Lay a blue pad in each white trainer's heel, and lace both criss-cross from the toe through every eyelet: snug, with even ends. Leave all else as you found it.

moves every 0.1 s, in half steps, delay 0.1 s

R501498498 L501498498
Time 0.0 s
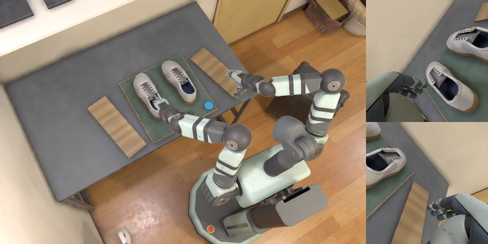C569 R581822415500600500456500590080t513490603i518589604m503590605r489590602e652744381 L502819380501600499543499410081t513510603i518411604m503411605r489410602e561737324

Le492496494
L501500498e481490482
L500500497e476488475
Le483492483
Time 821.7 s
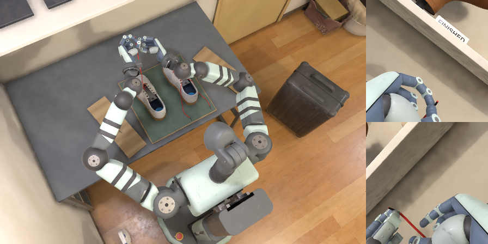C569 R474763427401486496496500600009t513524605i513554605m505537563r492534556e587801407 L474752427549500587587500451000t516467591i519457592m506462553r491464547e443773314

hold
hold
hold
hold
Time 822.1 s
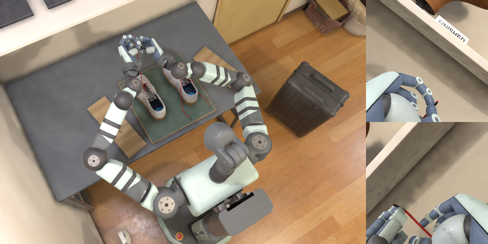C569 R472763427401486496496500600009t513524605i513554605m505537563r492534556e584800407 L474752427549500587587500451000t516467591i519457592m506462553r491464547e443773314

hold
hold
R503498500
hold
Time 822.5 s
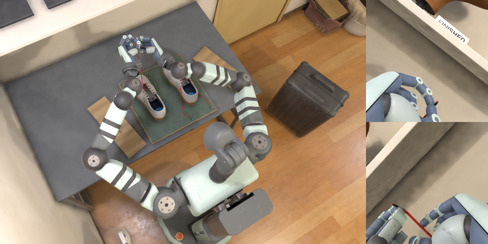C569 R472763427401486496496500600009t513524605i513554605m505537563r492534556e584800407 L474752427549500587587500451000t516467591i519457592m506462553r491464547e443773314

R501498498
hold
hold
hold
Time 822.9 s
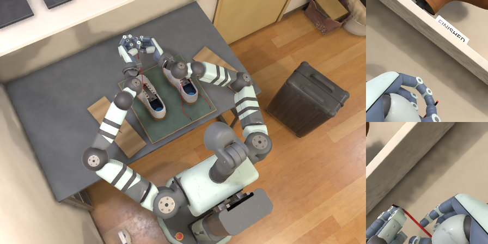C569 R472763427401486496496500600009t513524605i513554605m505537563r492534556e584800407 L474752427549500587587500451000t516467591i519457592m506462553r491464547e443773314

hold
hold
hold
hold
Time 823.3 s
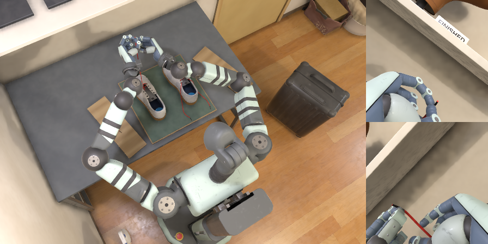C569 R472763427401486496496500600009t513524605i513554605m505537563r492534556e584800407 L474752427549500587587500451000t516467591i519457592m506462553r491464547e443773314

hold
hold
hold
hold
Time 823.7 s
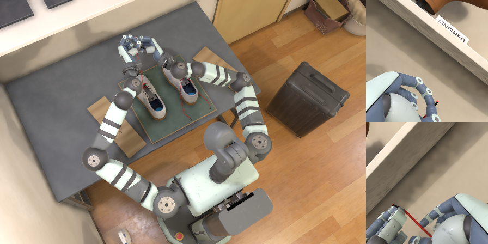C569 R472763427401486496496500600009t513524605i513554605m505537563r492534556e584800407 L474752427549500587587500451000t516467591i519457592m506462553r491464547e443773314

hold
hold
hold
hold
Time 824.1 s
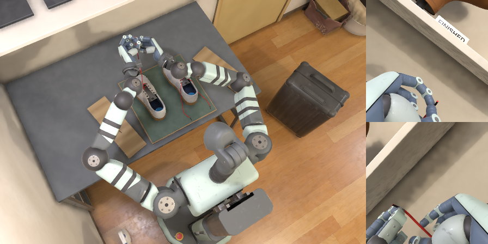C569 R472763427401486496496500600009t513524605i513554605m505537563r492534556e584800407 L474752427549500587587500451000t516467591i519457592m506462553r491464547e443773314

hold
hold
hold
Rt500503500i500498500
Rt500506500i500496500
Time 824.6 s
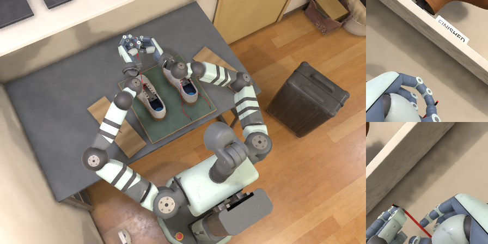C569 R472763427401486496496500600009t513524605i513554605m505537563r492534556e584800407 L474752427549500587587500451000t516467591i519457592m506462553r491464547e443773314

Rt500506500i500496500
Rt500506500i500495500
Rt500505500i500495500
Rt500505500i501495500
